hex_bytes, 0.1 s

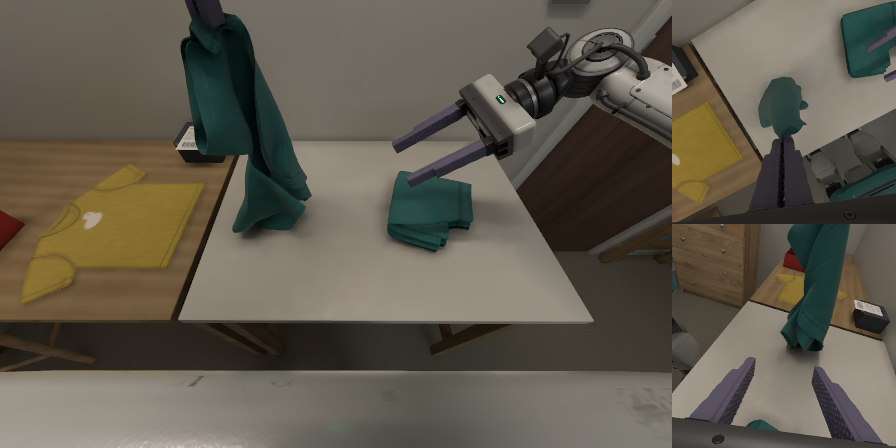R 127 276 336, -83 56 -8, -15 -7 99, 74. L -139 71 332, 0 100 0, 93 0 -36, 3. Base. Head 0 54. Camera 1291, 0 81 58, 100 0 0

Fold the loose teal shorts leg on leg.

80C7ED7F97C586087D7407E984378B800800800FF1800800800800800
